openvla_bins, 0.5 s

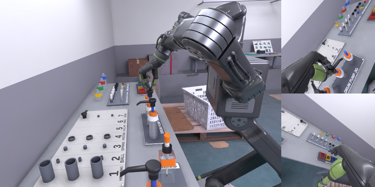R 183 -298 1128, 4 95 31, -98 -2 20, 96, tips 15 -12 123, 21 106 124, 4 106 125, -13 107 122, -28 104 102. L 43 -28 761, 9 95 30, 91 4 -41, 2, tips 15 -38 124, 24 -55 125, 6 -55 125, -10 -40 66, -22 -39 59. Base. Camera 413, -4 -95 -31

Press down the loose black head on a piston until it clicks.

129 128 128 128 128 128 255 128 128 128 128 128 128 128 128 128 128 128 128 128 128 128 130 143 131 128 128 126 8 128 128 128 128 128 128 128 128 128 128 128 128 128 128 128 128 128 128
